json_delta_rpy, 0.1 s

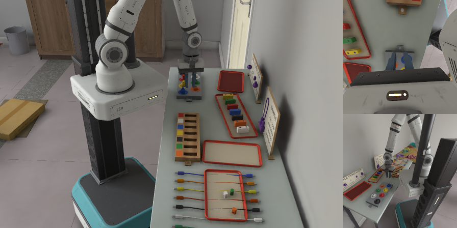R 150 327 92, 0 0 -100, -49 -87 0, 20. Base. Camera 1222 -523 846, -68 47 -56, 57 82 0

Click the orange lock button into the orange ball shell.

{"arm": {"position": {"x": 22.9, "y": -6.8, "z": 0.0}, "rotation": {"roll": 0.1, "pitch": 0.1, "yaw": 1.7}}}
